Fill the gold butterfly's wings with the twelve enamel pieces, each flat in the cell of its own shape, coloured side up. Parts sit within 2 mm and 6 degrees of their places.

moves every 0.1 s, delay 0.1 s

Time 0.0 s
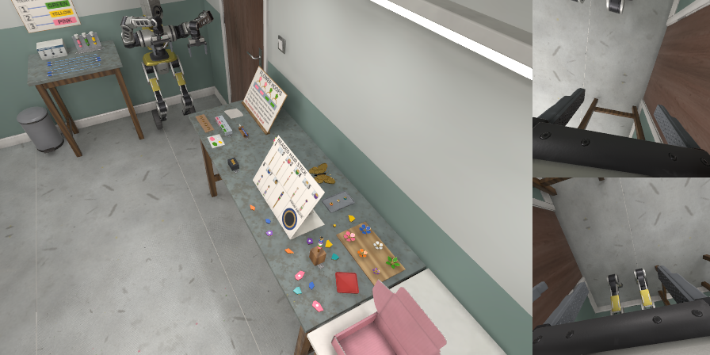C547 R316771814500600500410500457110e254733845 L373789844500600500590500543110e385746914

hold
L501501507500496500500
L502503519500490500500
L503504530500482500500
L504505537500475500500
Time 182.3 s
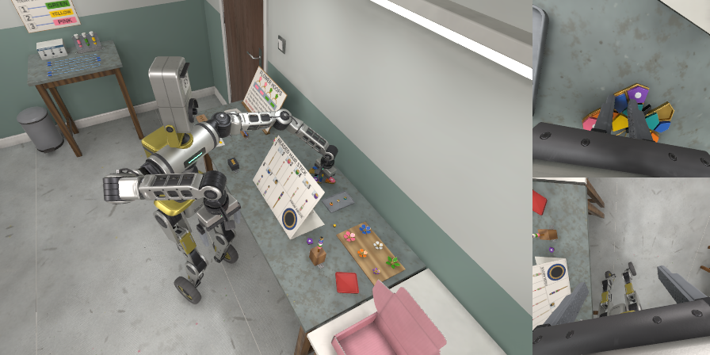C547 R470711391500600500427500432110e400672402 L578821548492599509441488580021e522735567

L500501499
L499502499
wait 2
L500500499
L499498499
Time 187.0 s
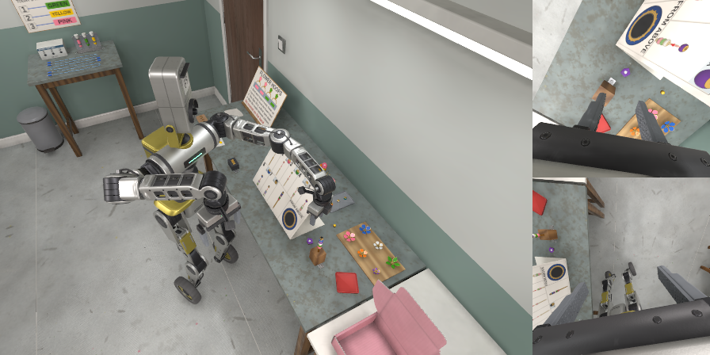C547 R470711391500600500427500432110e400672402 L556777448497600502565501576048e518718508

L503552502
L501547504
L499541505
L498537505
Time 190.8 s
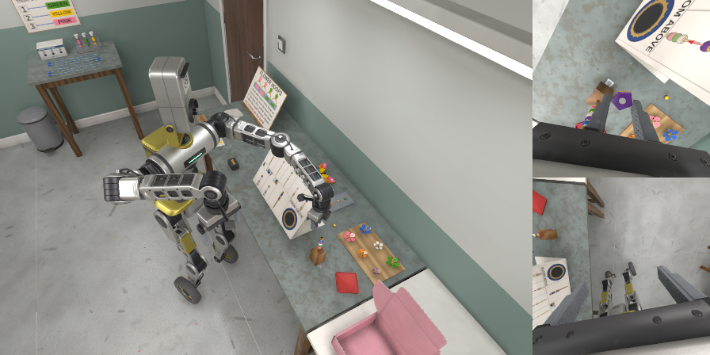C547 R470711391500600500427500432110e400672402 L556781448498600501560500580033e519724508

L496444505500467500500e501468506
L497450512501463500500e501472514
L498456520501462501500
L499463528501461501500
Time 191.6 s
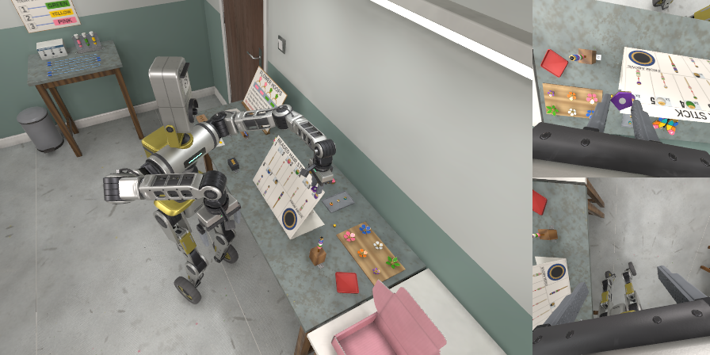C547 R470711391500600500427501432110e400672402 L554744467497600500457499590033e522702528

L502489540501462501500
L502492540501461501500e499494538
L503494540501461501500
L504497539501462501500
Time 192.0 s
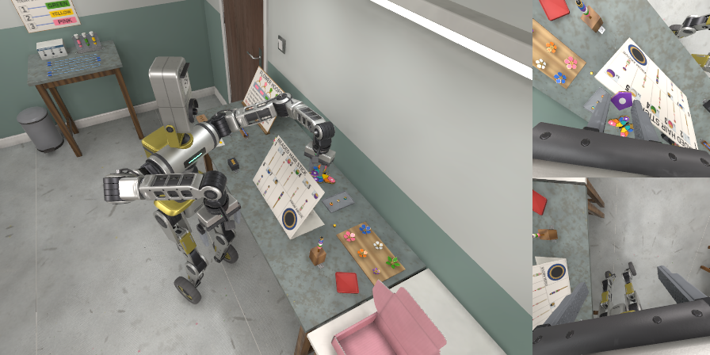C547 R470711391500600500427501432110e400672402 L555739488496600498410497544033e523699550

L505500539501462501500
L505503539500461501500
L505504538500461501500
L506506537500462502500
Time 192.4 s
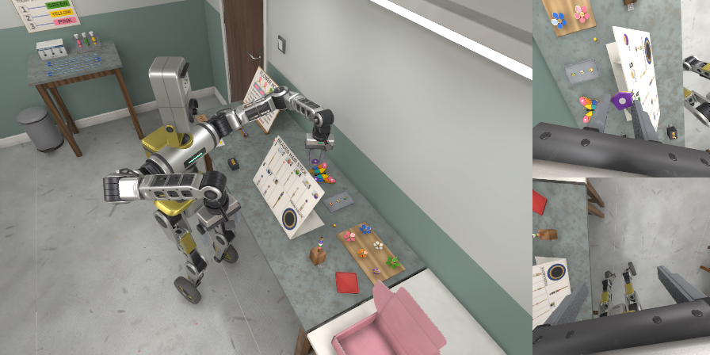C547 R470711391500600500427501432110e400672402 L557740505496600496401496486033e520702566

L507508536500462501500
L508511536501462501500e490508528
L508512535500462501500
L508512534500462501500
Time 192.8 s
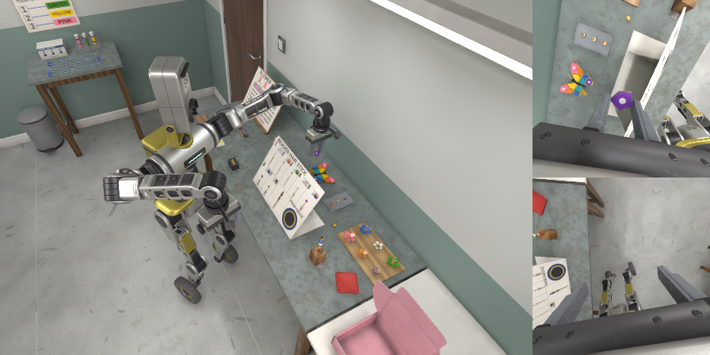C547 R470711391500600500427501432110e400672402 L559744519497600494420494440033e517705575

L508513535500462501500
L508515534500462501500
L509516534500461500500
L510517534500461500500
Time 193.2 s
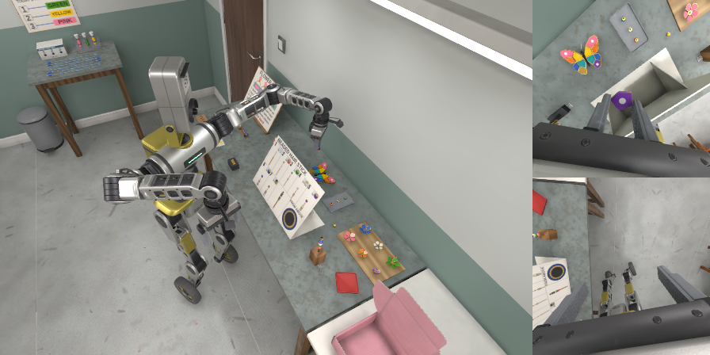C547 R470711391500600500427501432110e400672402 L563751536501600492475493403033e511713588

L509518533500462500500
L509519533500462500500
L509520533499462500500
L509522533499462500500
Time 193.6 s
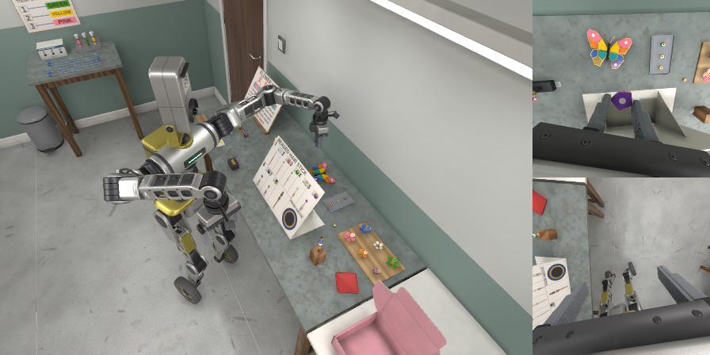C547 R470711391500600500427501432110e400672402 L567759549504600493526492404033e507718593

L509524533500462500500
L509527532500462500500
L508529530500462500500
L507533526500462499500
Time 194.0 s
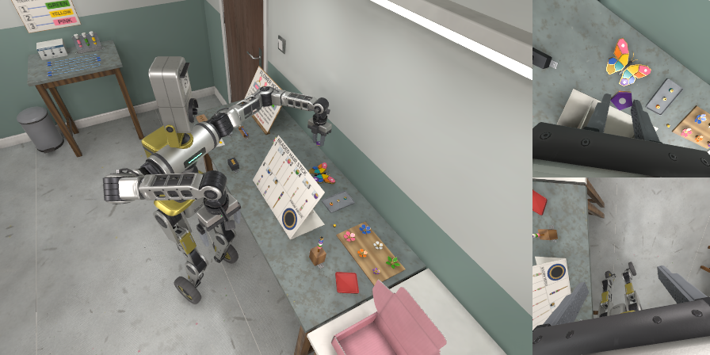C547 R470711391500600500427501432110e400672402 L570770564507600495575491434033e502723598

L506537522500461499500
L504542515500461499500
L502545508500462499500
L499548501500462499500
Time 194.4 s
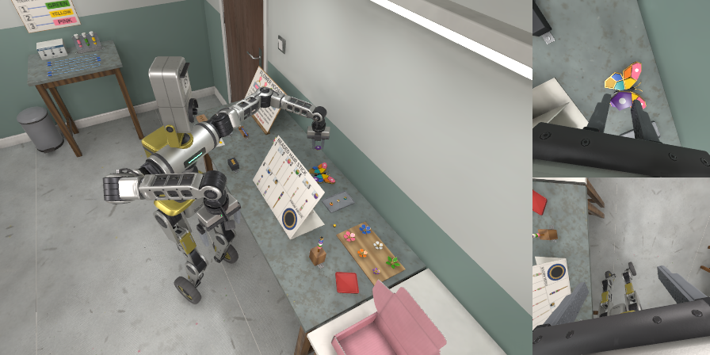C547 R470711391500600500427500432110e400672402 L572788572510600501599490488033e500725600

L497550496500462500500
L494549492500465500500
L493545490500470499500
L493536490500481499500
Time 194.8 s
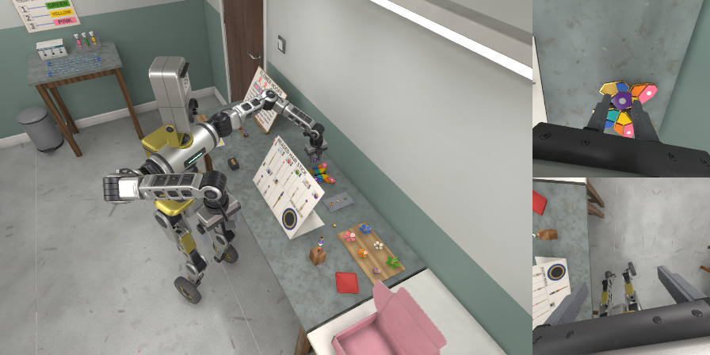C547 R470711391500600500427500432110e400672402 L571810570508599506591490541033e505725595

L494526491500491500500
L496513495
L499503498499499500500
hold
